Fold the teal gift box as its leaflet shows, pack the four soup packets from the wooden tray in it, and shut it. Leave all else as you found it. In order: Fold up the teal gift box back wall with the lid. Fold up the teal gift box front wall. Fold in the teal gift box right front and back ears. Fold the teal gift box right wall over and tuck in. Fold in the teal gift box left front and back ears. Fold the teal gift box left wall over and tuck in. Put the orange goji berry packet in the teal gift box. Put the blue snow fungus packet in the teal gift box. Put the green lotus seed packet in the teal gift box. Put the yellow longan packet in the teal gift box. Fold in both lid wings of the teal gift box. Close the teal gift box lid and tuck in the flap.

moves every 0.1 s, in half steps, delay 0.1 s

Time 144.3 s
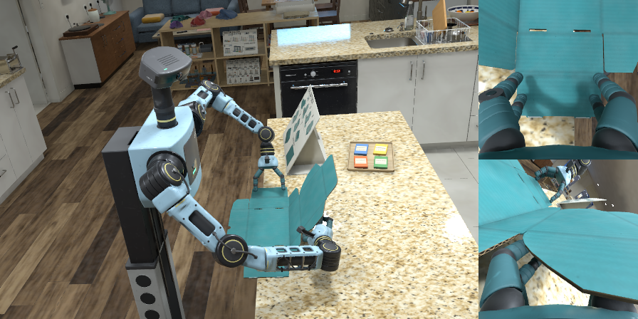C527 R540745587494517598556419517043t518470631i519530631m481530631r481471631e471713521 L504758673496586449400500507100t519558631i519442631m481442631r481558631e447668726

L497522500
hold
Lr500499501
hold
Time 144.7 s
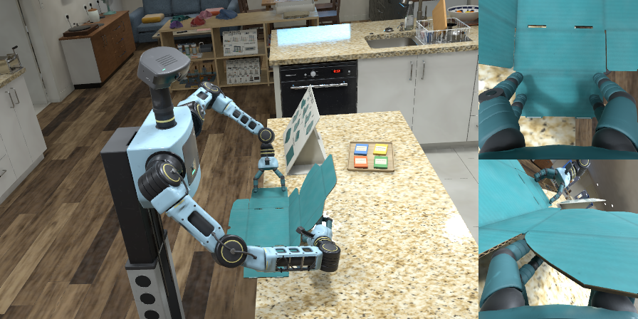C527 R540745586494517598556419517043t518470631i519530631m481530631r481471631e471713521 L505758673497587450400500507100t519558631i519442631m481441631r481558630e447669725

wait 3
R502500506
R503500508
Lm500501501
Lr500498502
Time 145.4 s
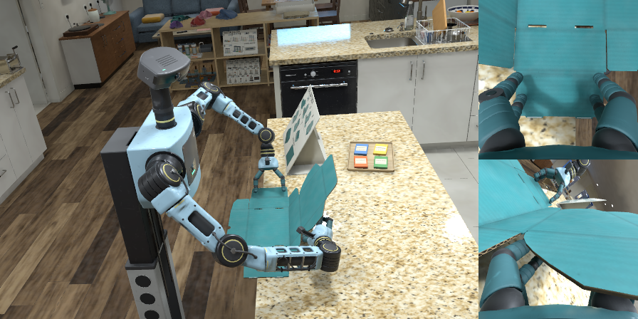C527 R540745587494517598556419517043t518470631i519530631m481530631r481471631e471713522 L505758673497587451400500507100t519558631i519442631m481442631r481559631e447669725

hold
hold
R467490509495492469500e470512467
R433478513494482439500e444522444
R407472517498468416500e437524442
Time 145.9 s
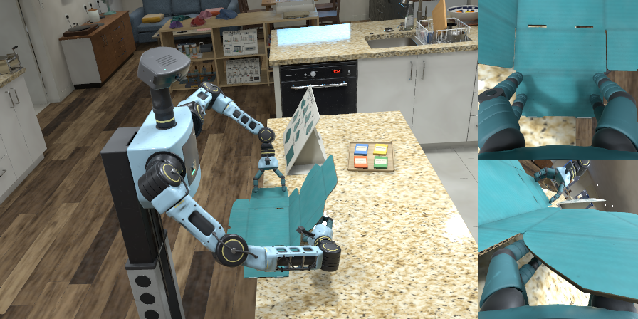C527 R538744587494518598550415519044t518470631i519530631m481530631r481471631e468714518 L505758673497587451400500507100t519558631i519442631m481442631r481559631e447669725

R401472516503456410500 Lr500497501
R403480519505444413500
R409490520500434420500
R413502522489430425500t501498500
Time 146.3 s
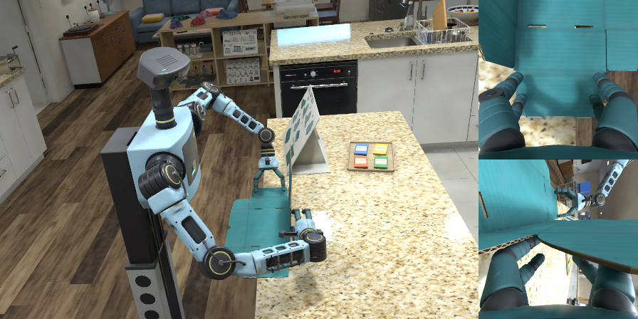C527 R522740590481524595498403524043t518472631i519530631m481530631r481471631e461716513 L505758673496587451400500507100t519558631i519442631m481442631r481559631e447669725

R418512523478430430500 Lr500497501
R432516521473440441500
R444518517473450451500t501497500
R460516513476464463500
